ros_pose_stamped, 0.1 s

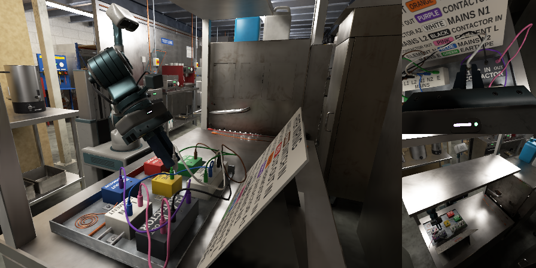R 634 -472 176, 57 8 -82, -6 -99 -14, 10. Base. Camera 865 -839 356, -39 88 -28, 91 41 1
pose: {position: {x: 0.6338, y: -0.4724, z: 0.1758}, orientation: {x: -0.952, y: 0.052, z: -0.294, w: 0.059}}
gripper: {position: 0.0103}
base: {forward: 0.0000, left: 0.0000, turn_left: 0.000}

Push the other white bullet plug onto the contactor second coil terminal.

pose: {position: {x: 0.6443, y: -0.4794, z: 0.1346}, orientation: {x: -0.951, y: 0.011, z: -0.308, w: 0.018}}
gripper: {position: 0.0000}
